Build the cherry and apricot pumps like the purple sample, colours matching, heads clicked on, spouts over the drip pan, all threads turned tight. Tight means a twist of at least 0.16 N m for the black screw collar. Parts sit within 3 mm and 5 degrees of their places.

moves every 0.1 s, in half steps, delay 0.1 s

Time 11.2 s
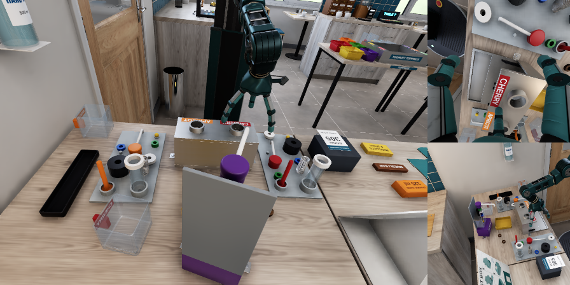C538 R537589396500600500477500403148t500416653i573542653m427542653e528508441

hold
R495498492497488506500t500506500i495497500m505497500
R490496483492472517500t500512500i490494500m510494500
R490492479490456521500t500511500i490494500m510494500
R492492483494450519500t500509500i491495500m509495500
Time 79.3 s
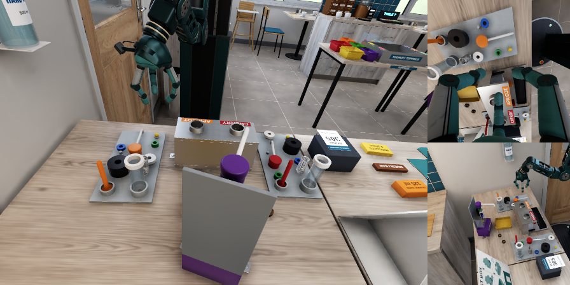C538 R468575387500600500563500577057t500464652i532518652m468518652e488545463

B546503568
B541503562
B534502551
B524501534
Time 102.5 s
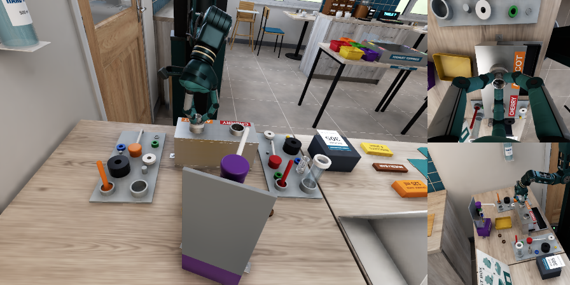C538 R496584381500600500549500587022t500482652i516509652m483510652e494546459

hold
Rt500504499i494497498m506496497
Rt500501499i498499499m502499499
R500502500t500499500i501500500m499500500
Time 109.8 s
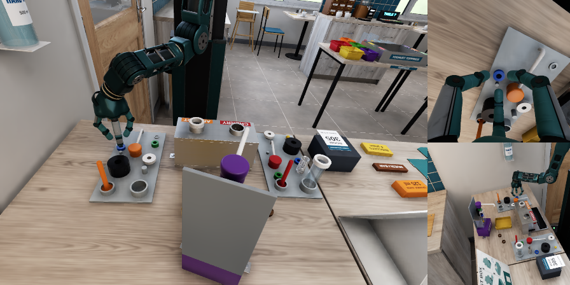C538 R434612385500600501600500499039t500472653i524514652m476514652e487545439

R502500498
R500500500500498500500
hold
Rt500503500i497499500m502499500
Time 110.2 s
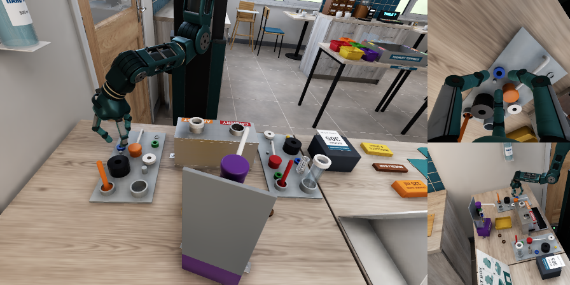C538 R435612384500600500598500518040t500472653i524514653m476514652e488546441

Rt500509500i493496500m507496500
Rt500512500i489494500m510494500
Rt500513500i489494500m510494500
Rt500502499i497498499m503498499
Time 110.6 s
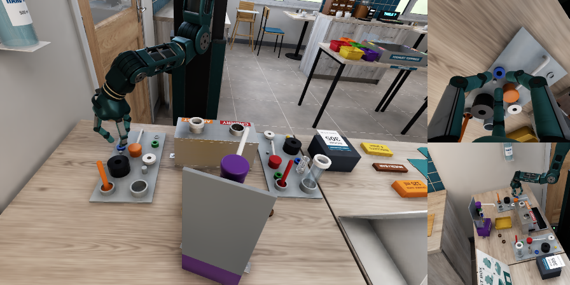C538 R435612384500600500598500518026t500479653i519511653m481511653e488546441

Rt500505498i494496497m506496497
Rt500503500i498499500m502499500
Ri497498501m502499501
Rt500502501m502499501
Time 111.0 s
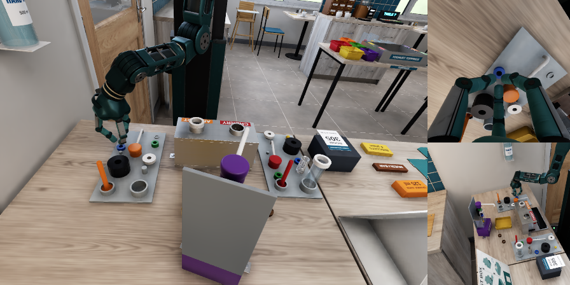C538 R435612384500600500598500518011t500487652i512507651m488507651e488546441

Rt500501499i498499499m501499499
R500502500t500505498i494496497m506497497
R498510502t500501500i499499500m501500500
R498518504500502500500t500503499i496498498m503498499
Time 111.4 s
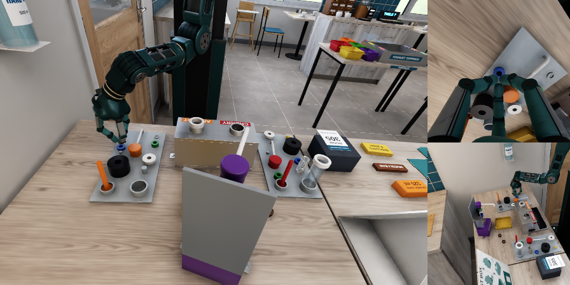C538 R435612384500600500598500518003t500491651i508505651m491505651e488546441

R498526504t500504498i494497497m505497498
R498528502t500498501i502501501m499500501
R500520500m498501502
R500508502
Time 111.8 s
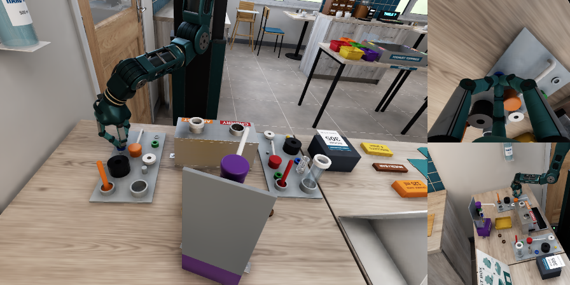C538 R434617384500600500599500517002t500491651i508504651m492505651e488545441

R497504508
R492504517t500497501
R488504523t500497501i502501501
R489506525t500499501
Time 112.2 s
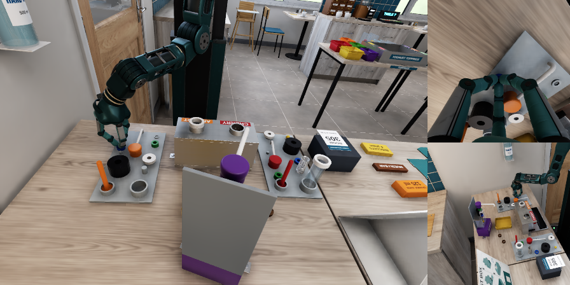C538 R433617386500600500599500517006t500488652i509505652m490506652e488546441

R492502515t500501500
R496496504500502500500
R500486500500514500500i499500500
R502480500500528500500
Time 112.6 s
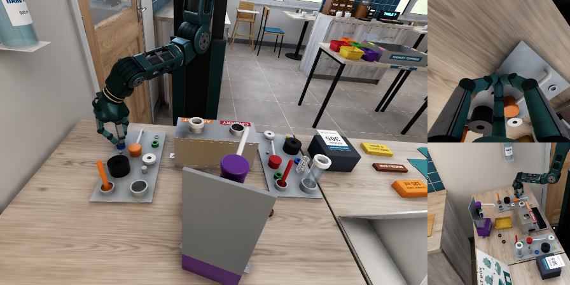C538 R432617389500600500599500516007t500489653i510506653m490506653e488546443

R500480500500542500500
R500486500500552500500
R500492500500558500500
R500492500502558500500
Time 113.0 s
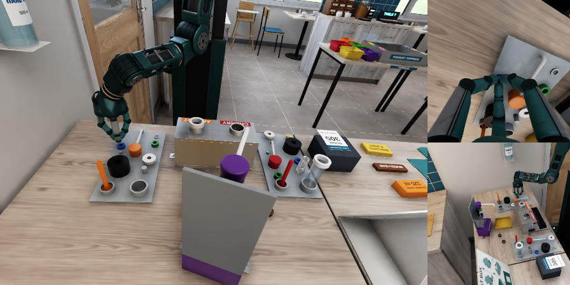C538 R432613389500600500599500484006t500489653i510506653m490506653e487545440

R500490498502558500500
R500490498500554500500
R500494500500534500500
hold
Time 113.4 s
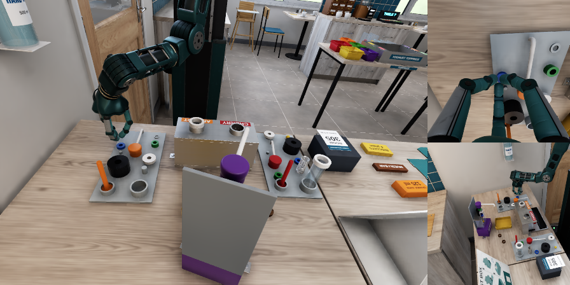C538 R432612388500600500585500447006t500489653i509505653m490506653e483544434

R500500502502502500500
hold
hold
R509500487500510500500t500497500i502501500m498501500
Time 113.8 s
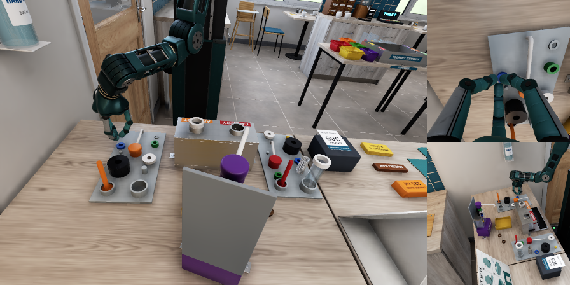C538 R432612389500600501584500445006t500489653i509505653m490506653e483544433

R517500476500518500500t500492500i507504500m493504500
R514500478500516500500t500487500i512507500m489507500
Rt500489500m490506500
hold
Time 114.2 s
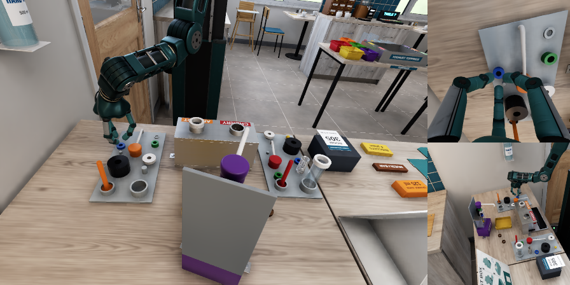C538 R434612385500600501578501438024t500479653i517510652m483510652e482543430

hold
R498510504
R498522504
R498534504
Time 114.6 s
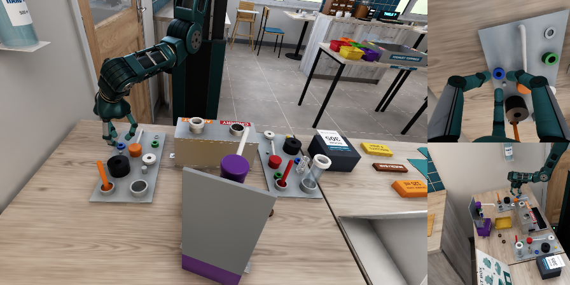C538 R434614386500600501578500438034t500475653i522512653m478513652e482542430

R500538500
R500526500
R500510500
hold
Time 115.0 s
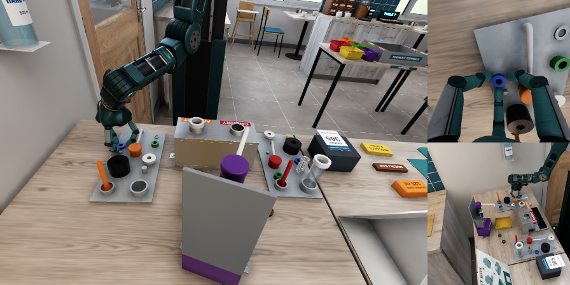C538 R434619386500600500578500438034t500475653i522512653m478513652e481542428

hold
Rt500506500i496497500m504498500
hold
Rt500506500i495497500m504497500
Rt500506500i495497500m505497500
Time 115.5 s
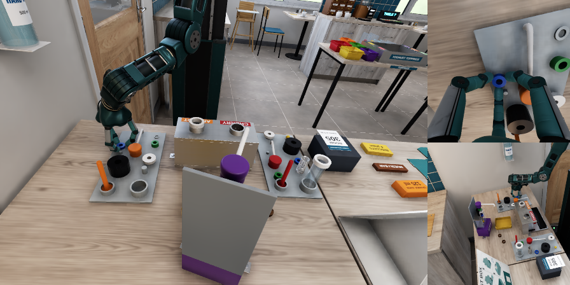C538 R434619386500600500578500438026t500480653i519511653m481511653e481542428

Rt500502499i498499499m502499499
Rt500504498i494496497m506497497
Rt500507496i489494494m510494494
Rt500509496i488493494m511494494
R502488496500494500500
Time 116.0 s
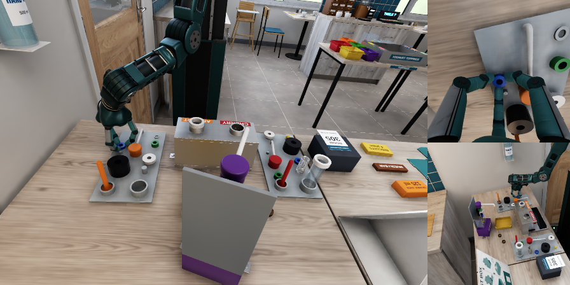C538 R434619386500600500578500438023t500482652i518510653m482510652e481542428

R502466486500482500500
R505448469500464500500
R506440449500446500500
R509440435500434500500
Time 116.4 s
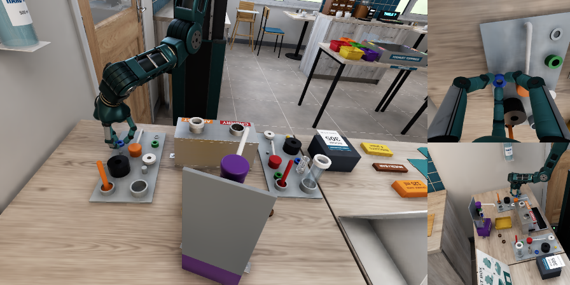C538 R434613383500600500586500448022t500482652i518510652m482510652e482542429

R508444429498430500500
R508448429498428498500
R508450429500430500500
R510450428500430500500
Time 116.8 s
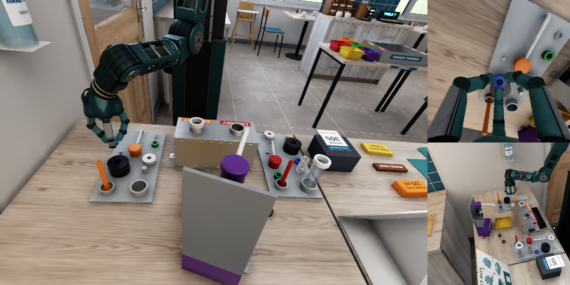C538 R436601369500600500600500494022t500482652i518510652m482510652e483542427

R510452428500430500500
R510454426500430500500
R510456422498430500500
R510464426498434500500
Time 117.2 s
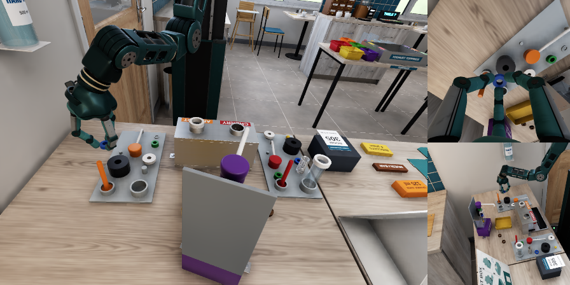C538 R438591354500600501590500543022t500482652i518510652m482510652e481540421

R507480439500444500500
R506492459500462500500
R502498482
R502500496498496498500
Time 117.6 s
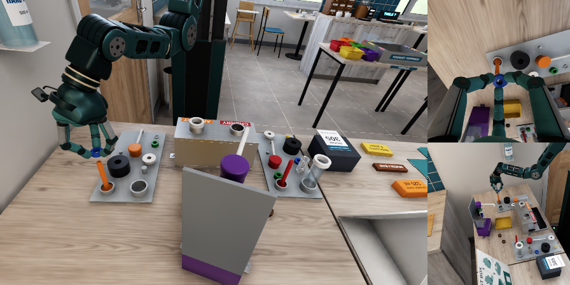C538 R439586341500600501566500575022t500482652i518510652m482510652e478536414

hold
hold
hold
R500514500500500502500
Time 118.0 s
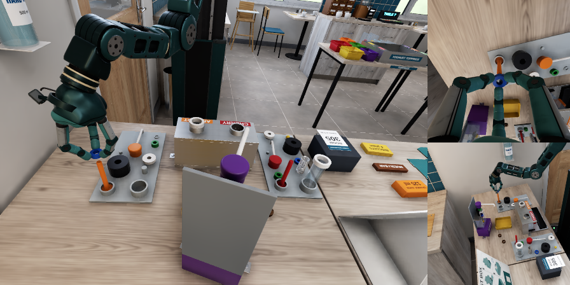C538 R440586340500600500565500576022t500482652i518510652m482510652e478536414

R500524500502500504500
R500526500
R500520498
R500518500
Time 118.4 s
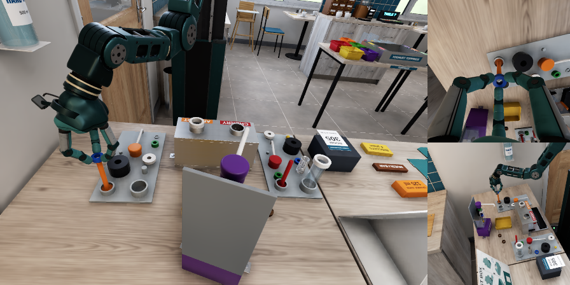C538 R440590340499600501565500576022t500482652i518510652m482510652e478536414

R500516502
R500516502i488494494m511495495
R500518502i488494494m511495495
Ri488494495m511495496
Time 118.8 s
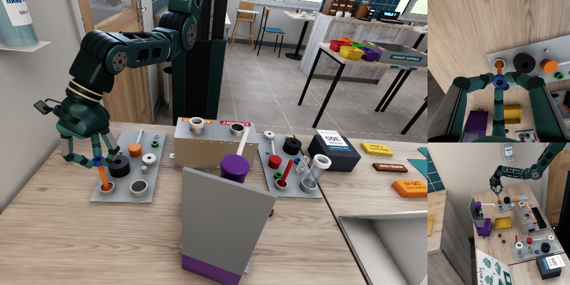C538 R439593340499600500565501576022t500482652i518510652m482510652e478536414

R500512502i489495495m511495496
Ri489495495m511495496
Ri489495495m511495495
Rt500505498i491496497m509496497
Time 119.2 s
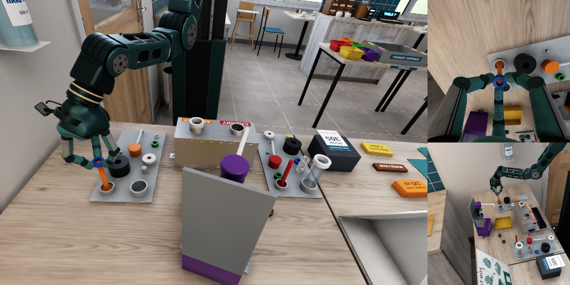C538 R439594340498600500565501576022t500483652i517510652m482510652e478536414

R502510502t500502499i497499499m503499499
Rt500499500i501500500m499500500
R500510502t500499500m499501500
Rt500498500i501501500m499501500
